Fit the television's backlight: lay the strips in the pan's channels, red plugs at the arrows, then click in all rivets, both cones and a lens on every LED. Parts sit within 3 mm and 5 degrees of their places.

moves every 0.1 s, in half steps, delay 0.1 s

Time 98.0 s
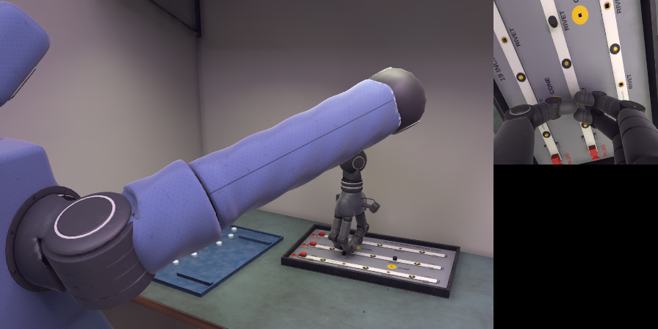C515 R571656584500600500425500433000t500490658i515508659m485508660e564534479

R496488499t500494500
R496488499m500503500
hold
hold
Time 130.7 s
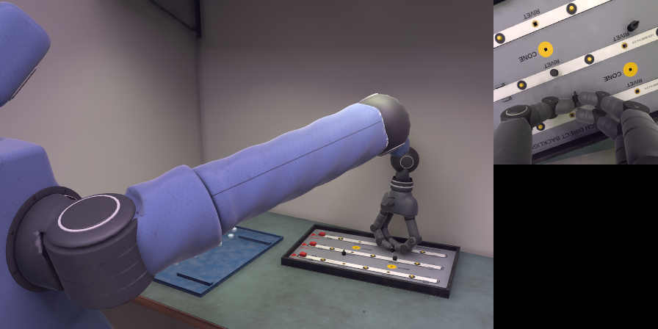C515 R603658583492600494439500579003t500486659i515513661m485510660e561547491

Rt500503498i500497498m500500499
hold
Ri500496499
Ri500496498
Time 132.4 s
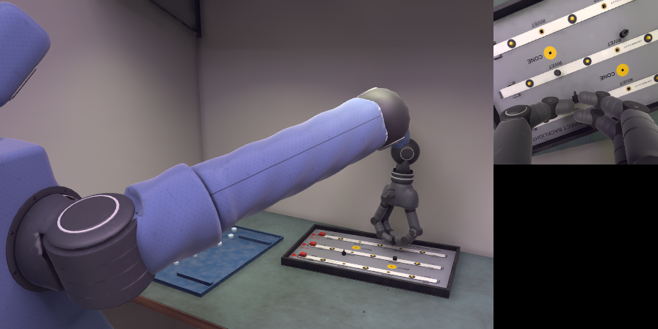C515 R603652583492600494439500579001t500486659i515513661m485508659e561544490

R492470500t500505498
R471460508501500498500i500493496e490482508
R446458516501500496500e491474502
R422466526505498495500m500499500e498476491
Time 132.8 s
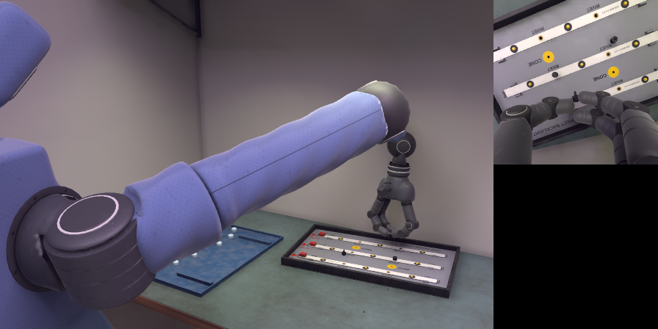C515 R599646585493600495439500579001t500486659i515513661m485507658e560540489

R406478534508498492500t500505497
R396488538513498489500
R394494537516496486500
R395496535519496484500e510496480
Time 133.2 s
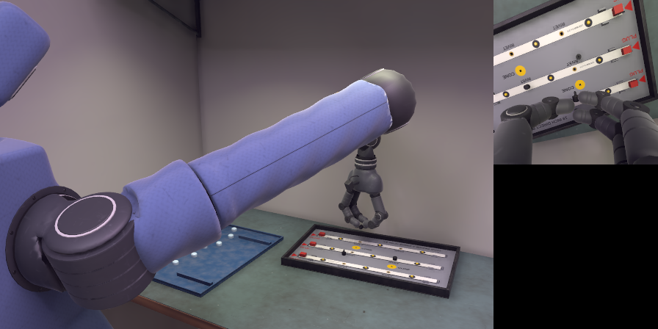C515 R579642593501600502438499579001t500486659i515513661m485506658e561535484

R394496537521496485500e505496489
R394496539521496485500e500500500
R394498537521496485500e495500509
R394498537521496485500e489500518
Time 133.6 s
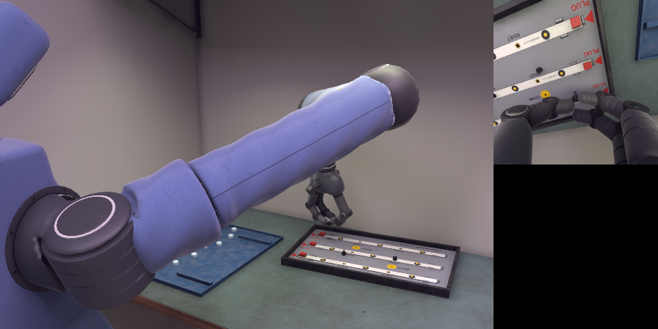C515 R557642602513598517436496576000t500486659i515513661m485506658e562532482

R397498536520498487500e485500525
R397500536520498487500e478500533
R396498538521496485500e471500544
R396498538521498485500e466498549
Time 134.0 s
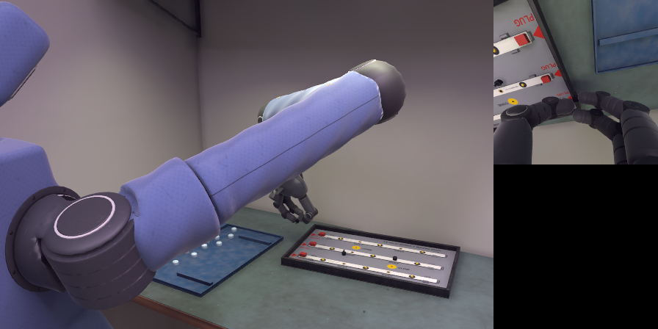C515 R534642611524592532433492574000t500486659i515513661m485506658e558531488

R397498536523498486500e460500555
R397498536521498485500e452502561
R396498538521498485500e444502568
R396500538521498485500e437502572
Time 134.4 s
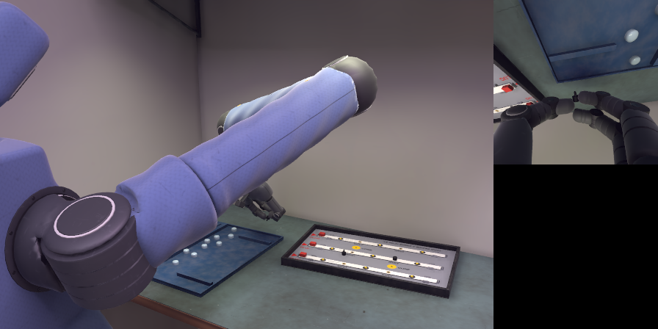C515 R512642620533583546431488572000t500486659i515513661m485506658e548529501

R397500536521498485500e430506574
R396500538520498487500e421508576
R398500538518500488500e413508575
R399502536515500492500e409510572
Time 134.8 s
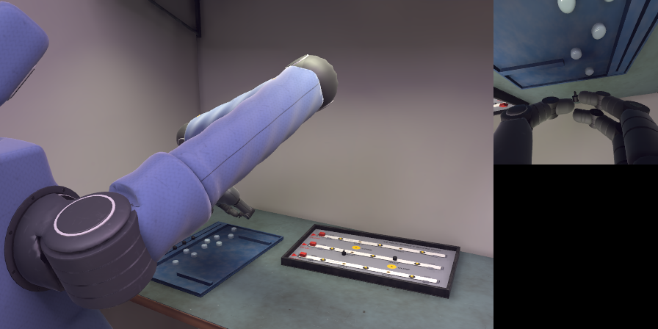C515 R490643629540571557429485569000t500486659i515513661m485506658e532529517

R403506535510500494500e416516564
R429514526505500495500e437522549
R454524516e459528534
R478528506e482526520
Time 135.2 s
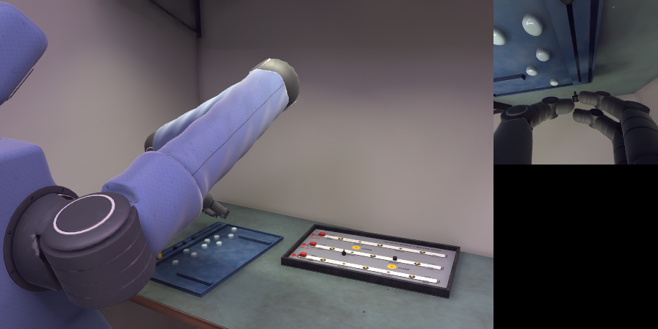C515 R472645636544566561429484568000t500486659i515513661m485506658e514531531

R493524502e497522510
R498512499
hold
hold
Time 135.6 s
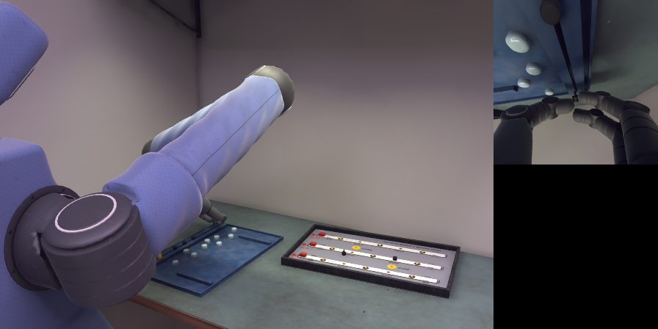C515 R471650637544566561429483568000t500486659i515513661m485506658e511535534

hold
R498498499
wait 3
R499506498502500501500
R499516498
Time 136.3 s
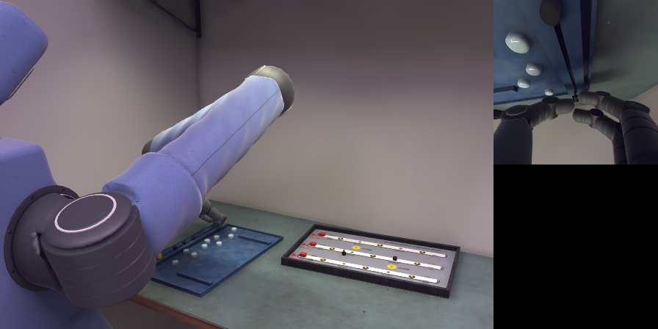C515 R471650637543566561429483568000t500486659i515513661m485506658e511535534

R498518499502502501500
R498514499
R496506499500500500500
hold
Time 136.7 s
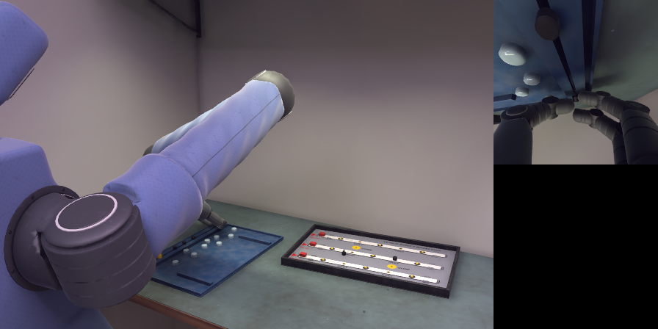C515 R471654637544565562429482569000t500486659i515513661m485506658e511538535

hold
hold
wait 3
Rt500502498i500496498
Rt500499500i500499500
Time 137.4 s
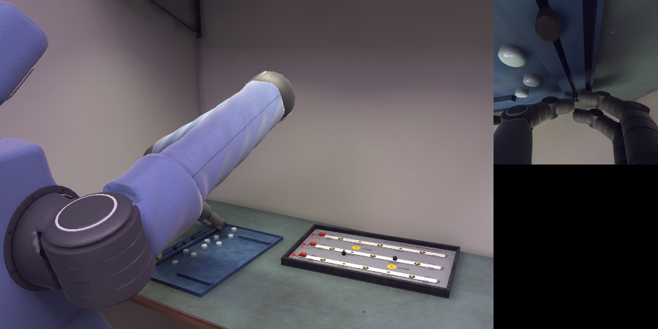C515 R471654637543566562429482568001t500486659i515513661m485506658e512538535

Rt500498500i500502500m500502500
Rt500497500i500503500m500503500
Rt500496500i500505500m500505500
Rt500494500i500508500m500509501
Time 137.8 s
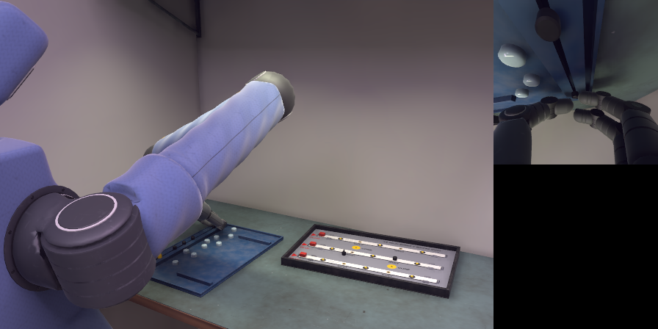C515 R471654637543566562429482568004t500484659i515514660m485508658e512538535

R498498499t500496500i500508500m500509501
hold
Ri500501500m500504501
Ri500498500
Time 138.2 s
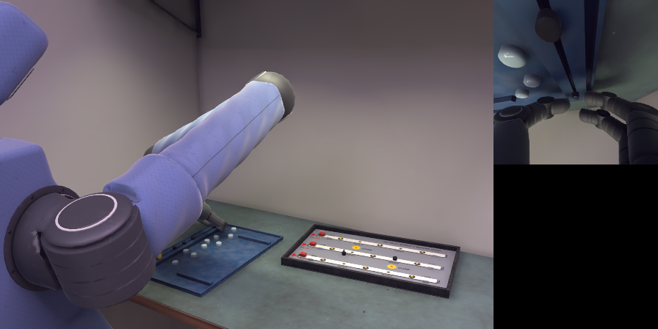C515 R471654637543566562429482568017t500480659i515521660m485517659e512538535

hold
Ri500498500
R497492497
R495484495
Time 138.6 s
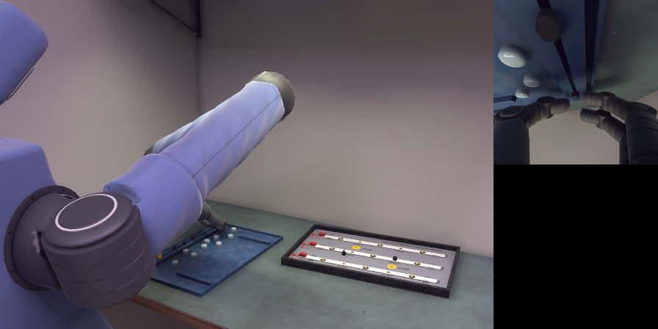C515 R471654637543566562429482568016t500479659i515519660m485518660e512538535

R494474492
R492466492e500480494
R492468492e497480495
R491476493
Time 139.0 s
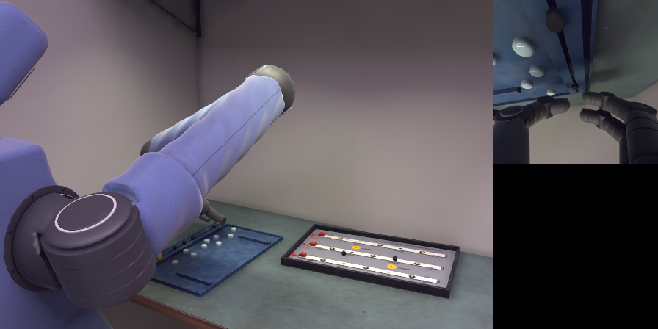C515 R470649636543565562429482568016t500479659i515519660m485518660e512535534

R495486496
R497492497
hold
hold
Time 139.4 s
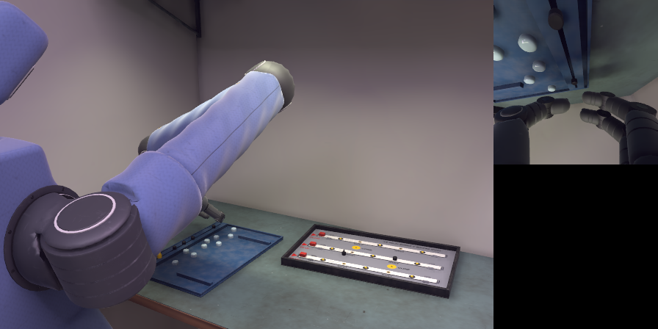C515 R469646635543566562429482568016t500479659i515519660m485518660e511532533

R498498499
R498496499500498500500t500501500i500499500
R498494499498494501500
R498492501493488502500
R498494501490482506500
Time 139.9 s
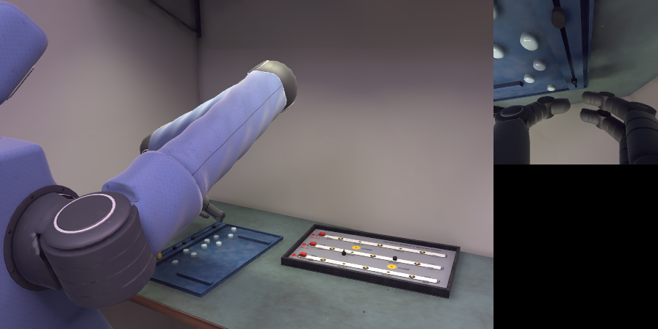C515 R469646635541567562427483566015t500480659i515518660m485518660e513532532

R498496501488474507500
R498496501486470506500e564502457
R496496501484468506500
R495496503484468506500
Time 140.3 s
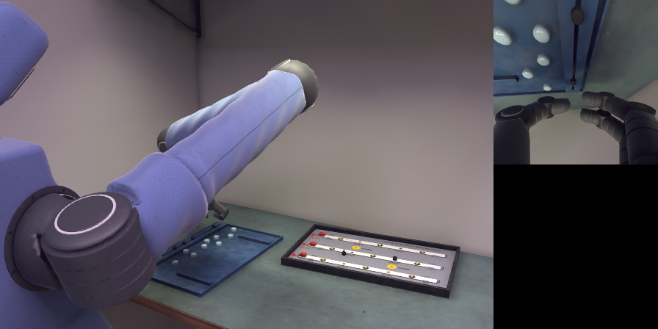C515 R469646635528573562418485555015t500480659i515518660m485518660e523532525

R495498503484468506500
R498500501484468506500e539510473
R499500502482468503500
R499498502482468503500
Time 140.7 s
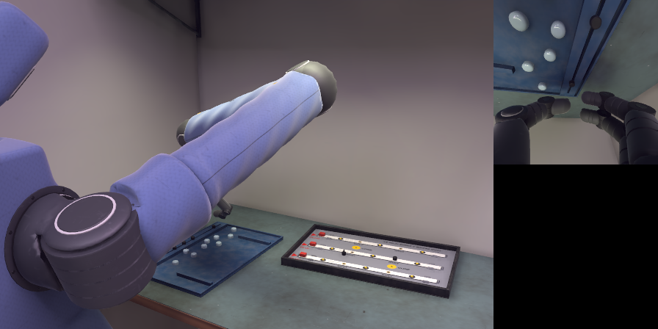C515 R468646636510582556407488533015t500480659i515518660m485518660e532532519

R499500502482468503500
R498500501483468502500e503500497
R498500501482468499500
R498500501482468497500
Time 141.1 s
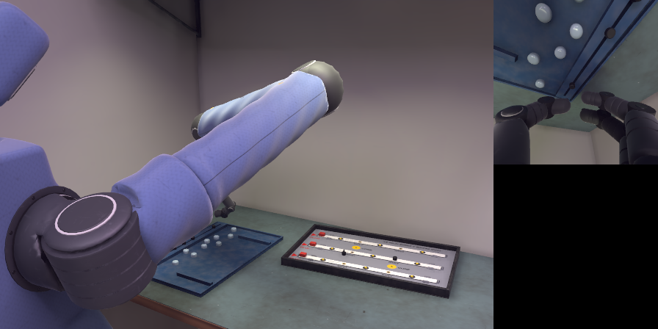C515 R468647636496589546401490511015t500480659i515518660m485518660e535532516

R498500501482470497500
R499500502483470495500
R499500502483468493500
R497500503483468493500
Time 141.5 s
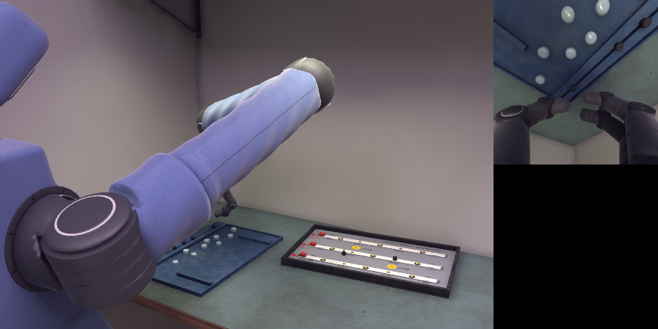C515 R468648637489594532401493488015t500480659i515518660m485518660e531530519

R497500503483470493500e449488534
R498502501484470491500
R498502501484470489500
R498502501485470487500
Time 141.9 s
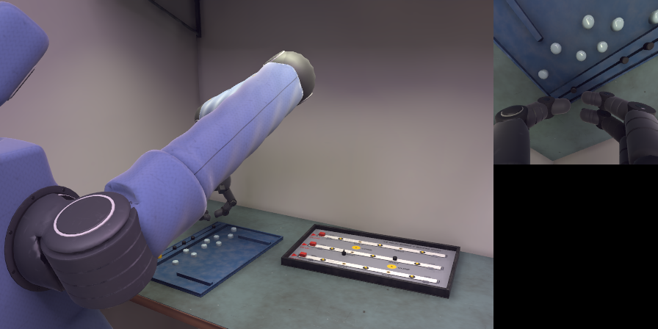C515 R468649637489598517406495465015t500480659i515518660m485518660e521527525

R498500501487470488500
R496500501487470488500
R496502501487472486500
R496504501489474487500
